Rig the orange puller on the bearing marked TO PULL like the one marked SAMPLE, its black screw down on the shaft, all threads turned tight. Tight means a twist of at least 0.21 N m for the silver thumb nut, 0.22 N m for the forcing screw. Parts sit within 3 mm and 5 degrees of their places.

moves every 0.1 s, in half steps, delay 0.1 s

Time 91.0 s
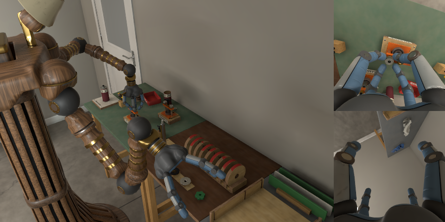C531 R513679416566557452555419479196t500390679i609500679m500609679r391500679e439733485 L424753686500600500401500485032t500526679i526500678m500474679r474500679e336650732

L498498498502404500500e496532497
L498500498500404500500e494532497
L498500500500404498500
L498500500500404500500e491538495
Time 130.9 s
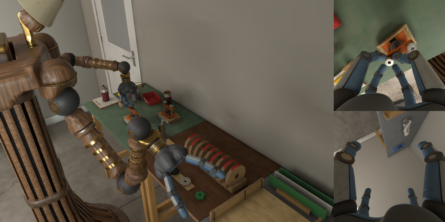C531 R513679416566557452555419479196t500390679i609500679m500609679r391500679e439733484 L414754701500600500568500427032t500526679i526500679m500474679r474500679e313673727

Li494500500r505500500
L498498500500502500500t500496500m500505500r504500500
L498498500500504500500t500498499i495500498m500504498r505500498
L498500500500506500500t500495497i491500495m500508495r509500495
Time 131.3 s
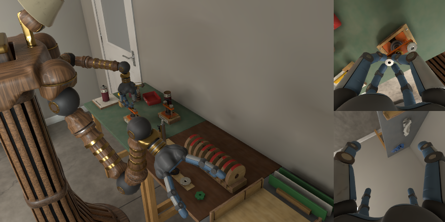C531 R513679416566557452555419479196t500390679i609500679m500609679r391500679e439733484 L414753701500600500567500426025t500522679i522500680m500477679r477500680e313673728

L498500498500512500500i492500495m500507496r508500495e506490503
L498498498500542500500
L498498498500576500500i493501496e511466511
L498498498500592500500i492501496r508499496
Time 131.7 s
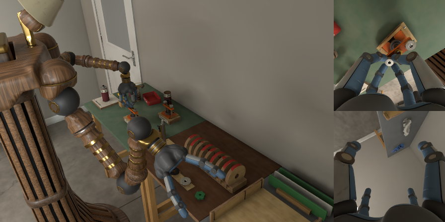C531 R513679416566557452555419479196t500390679i609500679m500609679r391500679e439733484 L414754701500600500554500416023t500521678i521499679m499478678r478500678e314671728

L498498500500594500500t500495497i491501496m501508496r509499496e513458510
L498498500500594500500t500494497i489501495m501510495r511499495
L498498500500596500500
L498496500500596500500e515466506
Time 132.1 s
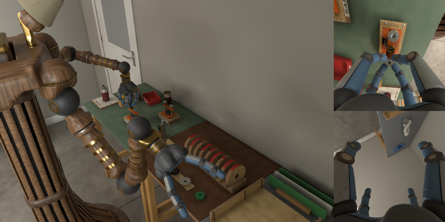C531 R513679416566557452555419479196t500390679i609500679m500609679r391500679e439733484 L414754701500600501485501401023t500521678i521499678m499478678r478500678e316662730

L498498500500594500500
L498498498500594500500e519462506
L498496500500594500500
L498498500500596502500
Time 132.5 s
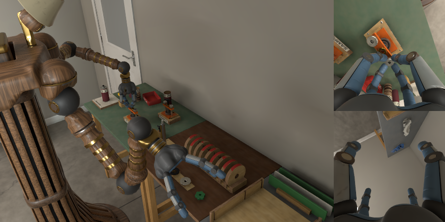C531 R513679416566557452555419479196t500390679i609500679m500609679r391500679e439733485 L414754701500600501423501437023t500521678i521499679m500478678r479500679e318654732

L498498498500596502500e517470504
L498498500500594500500
L498498500500594500500t500494496i490502494m502509495
L498498500500596500500e514470502
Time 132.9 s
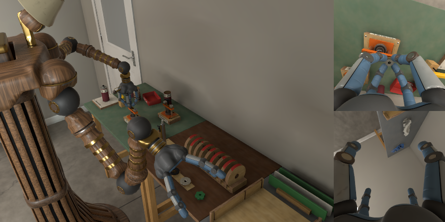C531 R513679416566557452555419479196t500390679i609500679m500609679r391500679e439733484 L414754701500600501400500505023t500521678i521499679m500479678r479500679e321648732

L500498498500596500500
L498496498500594502500
L498496498500594500500e516474500
L498498498500594500500
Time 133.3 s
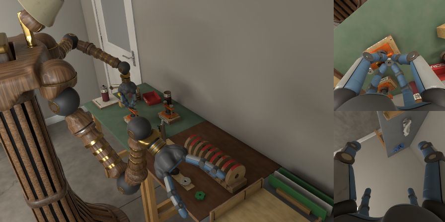C531 R513679416566557452555419479196t500390679i609500679m500609679r391500679e439733484 L414754701500600501430499571023t500521678i521500678m500479678r479500678e323642733

L498498498500596500500
L498496498500596500500e518480498
Re502500502 L498496498500594500500
L498496498500594500500
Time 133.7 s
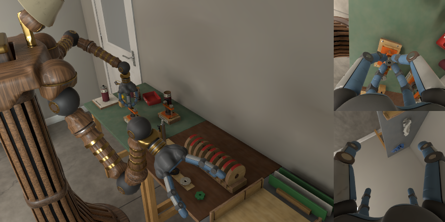C531 R513679416566557452555419479196t500390679i609500679m500609679r391500679e440733484 L414754701500600500496500600023t500522678i521500678m500479678r479500678e326637733

L498498500500596500500
L498498500500596500500e518482498
L498496500500594500500
L498498498500594500500
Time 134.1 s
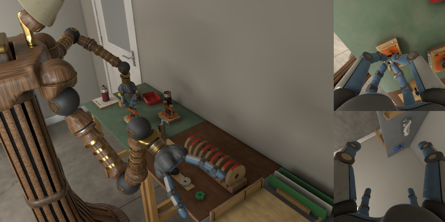C531 R513679416566557452555419479196t500390679i609500679m500609679r391500679e439733484 L414754701500600500571500571023t500521678i521500678m501479678r479500678e329631732

L498498498502594500500e514484498
L498496500502584500500
L498496500500546500500
L498496498500512500500
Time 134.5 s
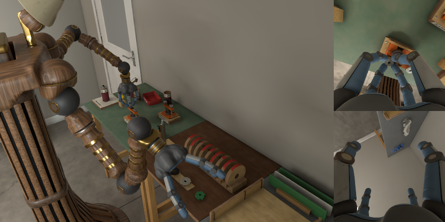C531 R513679416566557452555419479196t500390679i609500679m500609679r391500679e439733485 L414754701500600501598500518023t500521678i521500678m501479678r479500678e330628732

Lt500495498i492500496m501505498r507499496
L498498500500500500500t500496498m500504498
hold
Li493501497
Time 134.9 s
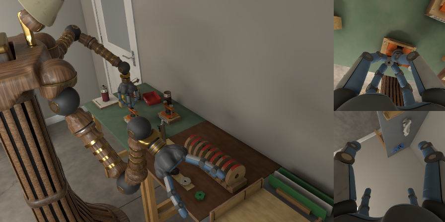C531 R513679416566557452555419479196t500390679i609500679m500609679r391500679e439733485 L414754701500600500599500512024t500521678i522500678m500478678r479500678e330628732

L498496498t500497499i495501498m501503499r505500498
Lt500499500i499500500m500501500r501500500
L498494498500488500500t500501500i501500500m500499500r499500500
L498492498500452500500t500501500m500499500r499500500
L498494498500422500500t500502499i501500499m500498499r498500499e498508500
